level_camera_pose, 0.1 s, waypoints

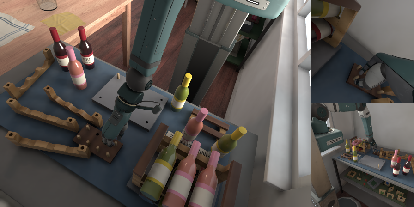R -60 567 242, -2 100 -3, -62 -3 -79, 7, tips 15 31 124, 15 62 126, 6 44 75. Base. Camera 1427, 11 81 58, 99 -13 0
R485642311498600497438497421007t500500500i500500500m500500500 B500500500

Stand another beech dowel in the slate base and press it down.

R485644311498600497438496421007m500500499
